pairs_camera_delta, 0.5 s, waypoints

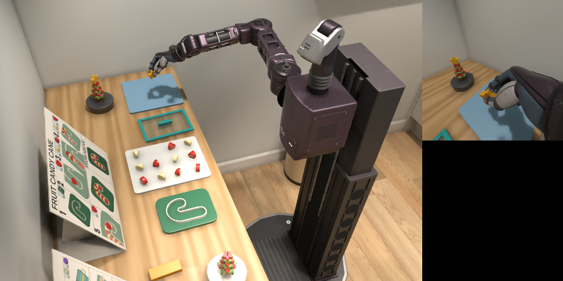R -229 -270 1656, -53 82 22, -62 -55 56, 7, tips 13 29 104, 20 48 106, 5 49 105, -9 35 48, -18 35 43. Base. Camera 1968, 0 -71 -70

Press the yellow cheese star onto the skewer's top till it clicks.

position x=-15 y=+69 z=-110 rotation rx=-0.4 ry=-6.8 rz=-6.7 grip=-7 thumb thumb_x=+2 thumb_y=+14 thumb_z=-4 index index_x=-2 index_y=-7 index_z=-3 middle middle_x=+0 middle_y=-6 middle_z=-3 ring ring_x=+0 ring_y=+0 ring_z=+0 little little_x=+0 little_y=+0 little_z=+0 | base forward=+0 left=+0 turn_left=+0.0
